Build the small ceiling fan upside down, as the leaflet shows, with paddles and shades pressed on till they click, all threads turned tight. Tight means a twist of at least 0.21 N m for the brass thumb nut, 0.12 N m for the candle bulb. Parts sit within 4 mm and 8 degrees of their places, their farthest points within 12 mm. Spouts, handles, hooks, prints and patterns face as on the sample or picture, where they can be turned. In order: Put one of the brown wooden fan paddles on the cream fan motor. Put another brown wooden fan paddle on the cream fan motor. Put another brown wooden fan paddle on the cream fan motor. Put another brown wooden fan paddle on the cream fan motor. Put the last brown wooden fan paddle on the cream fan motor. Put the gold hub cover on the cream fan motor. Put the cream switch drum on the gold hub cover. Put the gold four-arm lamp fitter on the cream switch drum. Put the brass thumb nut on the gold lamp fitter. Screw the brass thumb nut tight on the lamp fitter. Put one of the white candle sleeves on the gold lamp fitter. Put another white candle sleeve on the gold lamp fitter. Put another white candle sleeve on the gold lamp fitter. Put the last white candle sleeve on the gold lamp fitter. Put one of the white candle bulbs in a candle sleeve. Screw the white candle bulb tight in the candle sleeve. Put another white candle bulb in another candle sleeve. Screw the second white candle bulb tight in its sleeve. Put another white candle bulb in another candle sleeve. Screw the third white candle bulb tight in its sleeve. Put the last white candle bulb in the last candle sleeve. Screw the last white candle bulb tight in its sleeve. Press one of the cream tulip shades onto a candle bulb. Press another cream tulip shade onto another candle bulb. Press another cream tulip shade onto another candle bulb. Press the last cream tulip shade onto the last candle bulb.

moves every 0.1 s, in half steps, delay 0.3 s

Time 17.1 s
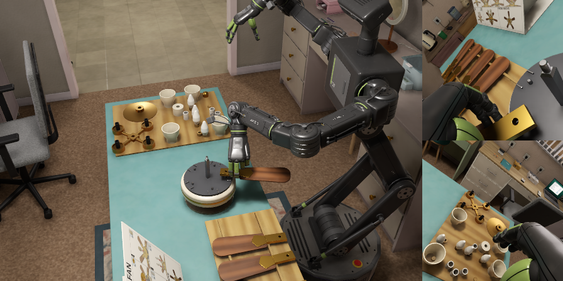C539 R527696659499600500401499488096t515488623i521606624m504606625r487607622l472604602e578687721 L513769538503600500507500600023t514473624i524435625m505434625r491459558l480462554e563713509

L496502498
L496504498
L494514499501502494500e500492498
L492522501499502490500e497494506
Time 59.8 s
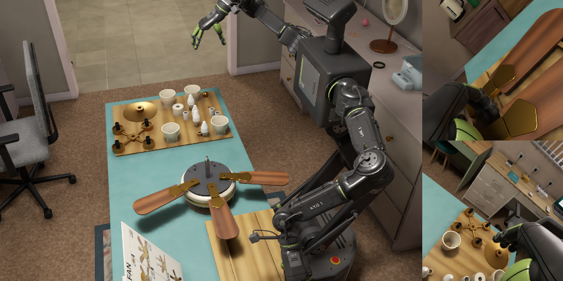C539 R492696650499600500402499478096t515488623i521606624m504606625r487607622l472604602e537686717 L552797436507600502479500598044t515483624i523424625m507425625r491460566l479461559e604709470

Lt500496500i500504500m500505500
Lt500496500i500504500m500504500
Lt500496500i500504500m500504500
Lt500496500i500504500m500505500
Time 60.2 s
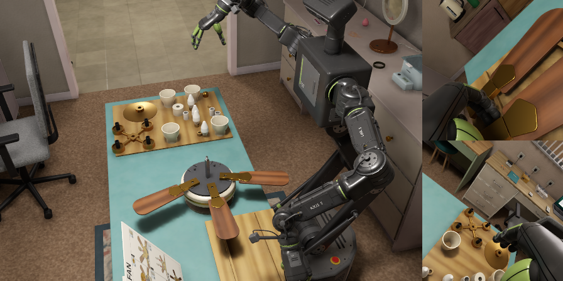C539 R492696650499600500402499478096t515488623i521606624m504606625r487607622l472604602e537686717 L552797436507600502479500598035t515479624i523429625m507430625r491460566l479461559e604709470

Lt500496500i500504500m500505500
Lt500501500i500504500m500499500
Lt500492498i500502499m499504498
Lt502474492i499510497m499512495r500500498l500499499
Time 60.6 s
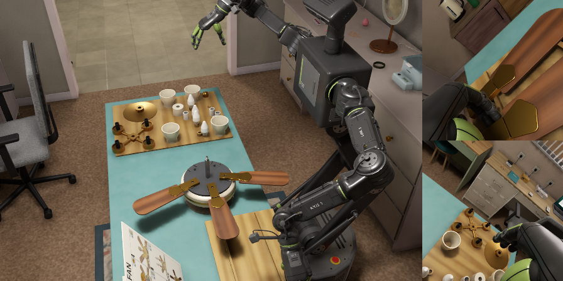C539 R492696650499600500402499478096t515488623i521606624m504606625r487607622l472604602e537686717 L552797436507600502479500598028t515476625i523433625m507434626r491460566l479461559e604709470

Lt504460483i498518494m499519492r500500497l500500497
Lt505457480i497521493m499522490
Li497522492r500500497l501500497
Lr499500497
Lt505458479m498522489l501499498
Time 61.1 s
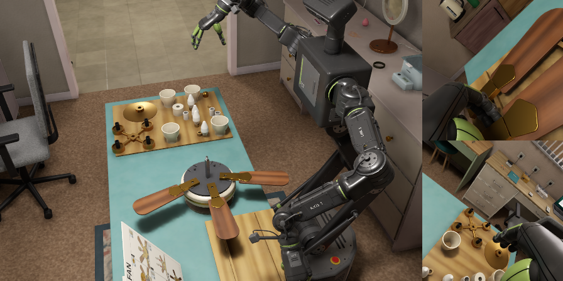C539 R492696650499600500402499478096t515488623i521606624m504606625r487607622l472604602e537686717 L552797436507600502479500598024t515473624i524434625m507435625r491460563l479461557e604709470

Lr500500497l500500498
Ll501501500
hold
hold
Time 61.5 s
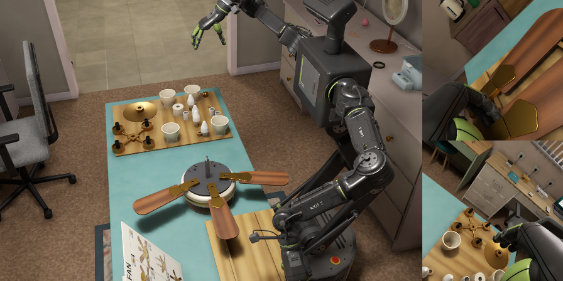C539 R492696650499600500402499478096t515488623i521606624m504606625r487607622l472604602e537686717 L552797436507600502479500598024t515473624i524435625m504435625r490460560l479461554e604709470

hold
hold
Lt504458479
hold
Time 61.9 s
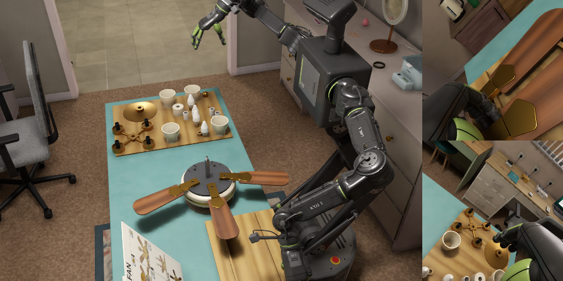C539 R492696650499600500402499478096t515488623i521606624m504606625r487607622l472604602e537686717 L552797436507600502479500598023t515473624i523434625m502435625r491460559l480462554e604709470

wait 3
L496476500
L496448502
L489424511500502500500
L479412526500506500500
L465418546500512500500
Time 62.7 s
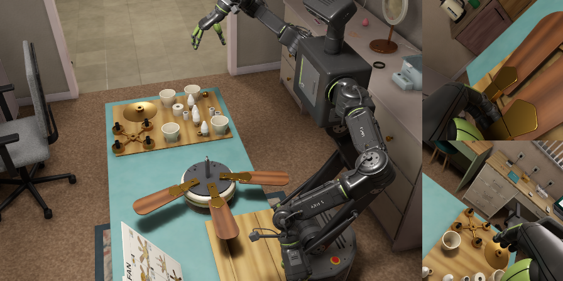C539 R492696649499600500402499478096t515488623i521606624m504606625r487607622l472604602e537686717 L552792436507600502479500598023t515473624i523434625m502436624r491460559l480462554e607708470

L450430565500516502500
L443444576500516502500
L441454580500518502500
L440458582500520502500
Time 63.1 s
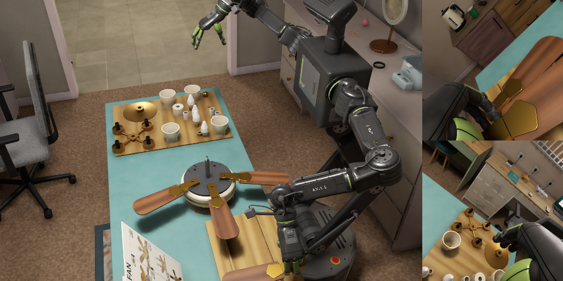C539 R492696649499600500402499478096t515488623i521606624m504606625r487607622l472604602e537686717 L545774445506600501487500599023t515473624i523434625m502436624r491460559l480462554e610705470

L440460584502518502500
L440464586502518502500
L438468586500520502500e461478506
L438470584500520502500
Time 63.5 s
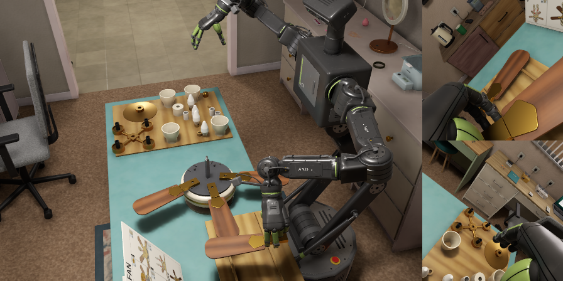C539 R492696650499600500402499478096t515488623i521606624m504606625r487607622l472604602e537686717 L534765461505600500499500600023t515473624i523434625m502436624r491460559l480462554e604704470

L438468584502520502500
L438470588502520502500
L438472588502520502500
L438472586502520502500e445474524
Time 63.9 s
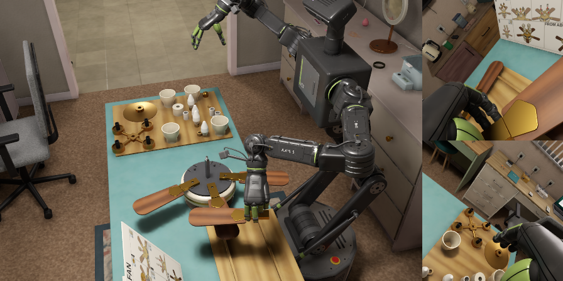C539 R492696650499600500402499478096t515488623i521606624m504606625r487607622l472604602e536686717 L522757479504600499514500599023t515473624i523434625m502436624r491460559l480462554e591700472

L438470584502520502500
L438470584500520502500
L438472586500520502500
L438474586502520504500
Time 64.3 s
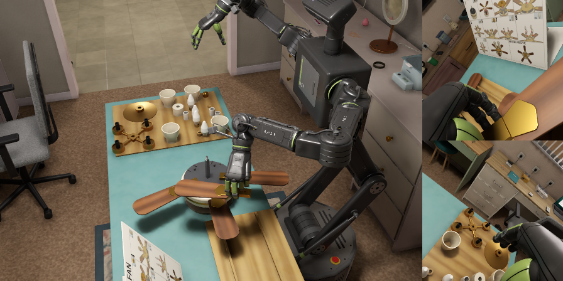C539 R492696650499600500402499478096t515488623i521606624m504606625r487607622l472604602e537686717 L507750501502600500530500595023t515473624i523434625m502436624r491460559l480462554e573694480

L436476585504520504500e449476543
L438482586502520502500e448476549
L436484587502520502500e448480554
L436494587502520502500
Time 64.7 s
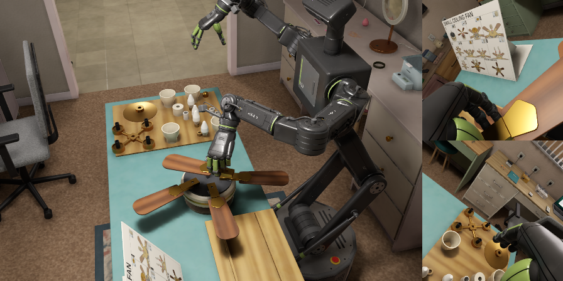C539 R492696650499600500402499478096t515488623i521606624m504606625r487607622l472604602e537686717 L496744518501600500543500590023t515473624i523434625m502436624r491460559l480462554e562692487

L436502587502520504500
L438518586502520504500
L441532580502520502500
L448558569502518502500e466522549
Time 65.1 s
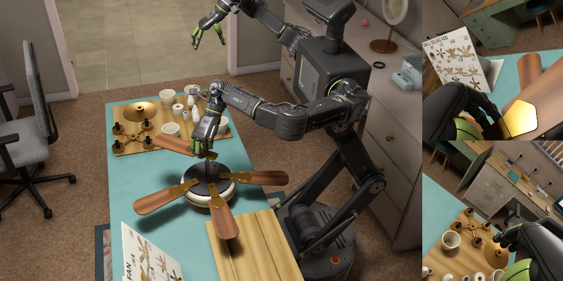C539 R492697650499600500402499478096t515488623i521606624m504606625r487607622l472604602e537686717 L482741537500600500556500583023t515473624i523434625m502436624r491460559l480462554e549689500

L458580554504512502500e473530539
L472594531502508502500e483538522
L487596513
L494580501
